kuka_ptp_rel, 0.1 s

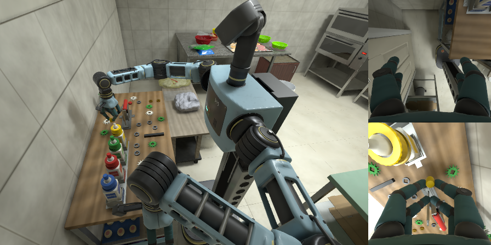R joints 77 40 -74 70 78 -93 51, 579 -274 1013, 1 0 -100, 92 -39 1, 12, tips 19 -13 131, 19 15 131, -19 8 128, -19 -6 128. L joints 109 86 -92 125 -79 103 -50, 362 341 1140, 0 0 -100, 0 -100 0, 112, tips 19 66 131, 19 -66 131, -19 -66 131, -19 66 131. Torso joints 782. Base. Camera 350 501 1628, -17 -73 -66, -98 18 5

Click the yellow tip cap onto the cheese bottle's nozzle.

R: PTP_REL {A1 0.93, A2 -0.56, A3 0.80, A4 2.11, A5 0.54, A6 -1.97, A7 2.58}
R: GRIP(0.0)
